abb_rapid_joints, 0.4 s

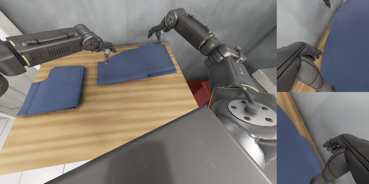R joints 64 54 -54 70 73 -57 -7, 656 -389 81, 9 -2 -100, 96 27 8, 81, tips 13 -11 103, 18 89 104, 3 89 105, -10 90 102, -24 88 86. L joints 99 10 -108 75 82 -40 29, 608 -82 89, 7 -1 -100, -71 70 -6, 81, tips 13 11 103, 18 -89 104, 3 -89 105, -10 -90 102, -24 -88 86. Torso joints 627. Base. Camera 116 -30 481, 47 -21 -86, -41 -91 0
T_ROB_R: MoveAbsJ [64.3,54.1,-53.6,70.5,72.6,-56.7,-6.5], vmax, fine, tool0;
T_ROB_R: g_MoveTo 80.6;
T_ROB_R: Set_thumb [12.7,-10.6,103.2];
T_ROB_R: Set_index [17.7,88.9,104.2];
T_ROB_R: Set_middle [3.0,89.2,104.9];
T_ROB_R: Set_ring [-10.5,89.9,102.5];
T_ROB_R: Set_little [-23.6,87.8,85.8];
T_ROB_L: MoveAbsJ [98.7,10.2,-108.2,75.4,81.7,-39.6,29.1], vmax, fine, tool0;
T_ROB_L: g_MoveTo 80.6;
T_ROB_L: Set_thumb [12.7,10.6,103.2];
T_ROB_L: Set_index [17.8,-89.4,104.1];
T_ROB_L: Set_middle [3.2,-89.2,105.4];
T_ROB_L: Set_ring [-10.4,-90.1,102.4];
T_ROB_L: Set_little [-23.7,-87.9,85.8];
Set_torso [626.8];
Set_base [0.0,0.0,0.0];

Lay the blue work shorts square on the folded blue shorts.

T_ROB_R: MoveAbsJ [64.4,51.2,-52.1,67.2,82.7,-60.3,-27.2], vmax, fine, tool0;
T_ROB_R: Set_thumb [12.7,-11.1,102.8];
T_ROB_R: Set_index [17.7,88.8,104.3];
T_ROB_R: Set_middle [3.0,89.4,104.9];
T_ROB_R: Set_ring [-10.4,89.9,102.5];
T_ROB_R: Set_little [-23.5,87.9,86.0];
T_ROB_L: MoveAbsJ [96.9,7.6,-104.9,76.1,91.0,-39.2,9.6], vmax, fine, tool0;
T_ROB_L: Set_thumb [12.9,10.1,103.4];
T_ROB_L: Set_index [17.8,-89.4,104.3];
T_ROB_L: Set_middle [3.3,-88.6,105.3];
T_ROB_L: Set_ring [-10.4,-90.6,101.8];
T_ROB_L: Set_little [-23.9,-87.7,85.7];
